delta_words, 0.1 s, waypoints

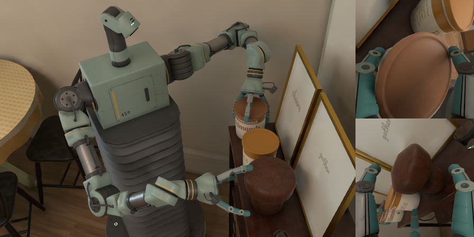R 116 953 721, 96 23 19, -22 97 -5, 142, tips 0 -82 147, 71 41 147, -71 41 147. L 187 986 1066, -19 79 -59, -24 -62 -75, 129, tips 0 80 147, 64 -37 149, -55 -32 147. Camera 2049, -6 67 74, 100 8 0

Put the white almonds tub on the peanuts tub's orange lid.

R right 0 L up 11 near 1 cw 1 close 17t499481505i492505503m518516500
